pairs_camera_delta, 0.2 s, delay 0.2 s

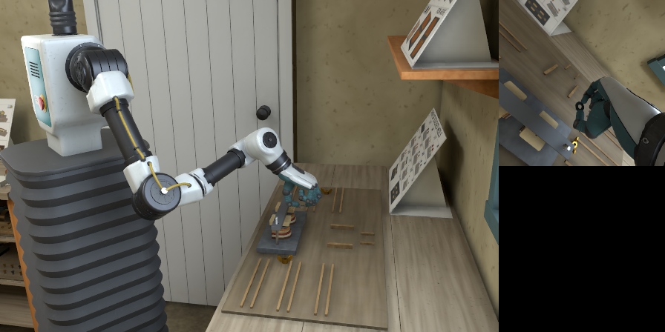R 147 117 1356, 5 95 32, 100 -4 -2, 7, tips 18 31 107, 18 61 108, 7 44 66, -10 42 59, -22 41 53. Base. Camera 1486, -4 -95 -32

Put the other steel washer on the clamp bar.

position x=-65 y=+17 z=-12 rotation rx=-0.5 ry=-15.5 rz=-4.7 grip=-7 thumb thumb_x=+0 thumb_y=+4 thumb_z=-2 index index_x=+1 index_y=-5 index_z=-3 middle middle_x=+0 middle_y=+1 middle_z=-3 ring ring_x=+0 ring_y=+1 ring_z=-2 little little_x=+0 little_y=+1 little_z=-2 | base forward=+0 left=+0 turn_left=+0.0
